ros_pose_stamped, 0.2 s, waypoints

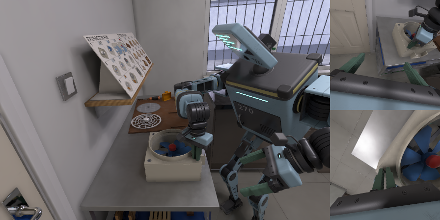R 541 38 121, 0 0 -100, 29 -96 0, 9. L 550 258 219, 47 -61 -64, -79 -61 1, 110. Base. Camera 910 456 606, -44 -79 -43, -86 51 -6
right_pose: {position: {x: 0.5412, y: 0.0377, z: 0.1215}, orientation: {x: -0.989, y: -0.145, z: -0.001, w: 0.000}}
right_gripper: {position: 0.0089}
left_pose: {position: {x: 0.5503, y: 0.2584, z: 0.2192}, orientation: {x: 0.814, y: -0.396, z: 0.380, w: 0.189}}
left_gripper: {position: 0.1100}
base: {forward: 0.0000, left: 0.0000, turn_left: 0.000}

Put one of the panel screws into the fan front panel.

right_pose: {position: {x: 0.5404, y: 0.0379, z: 0.1205}, orientation: {x: -0.989, y: -0.147, z: 0.002, w: 0.001}}
right_gripper: {position: 0.0227}
left_pose: {position: {x: 0.5502, y: 0.2587, z: 0.2194}, orientation: {x: 0.814, y: -0.396, z: 0.380, w: 0.190}}
base: {forward: 0.0000, left: 0.0002, turn_left: 0.000}
